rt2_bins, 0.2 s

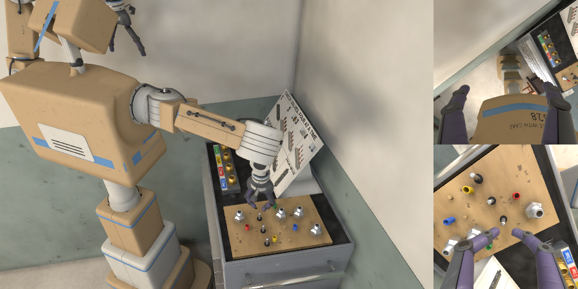R 125 -534 82, 0 1 -100, 0 100 1, 21, tips 0 -19 146, 0 19 147. L 295 60 535, 0 0 -100, 0 -100 0, 126, tips 0 75 146, 0 -74 147. Base. Camera -552 -729 941, 69 36 -63, 42 -91 -6

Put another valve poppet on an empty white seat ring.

0 126 125 125 127 128 128 213 128 128 128 128 128 128 128 128 128 128 128 128 0 128 128 128 128 128 128 128 128 128
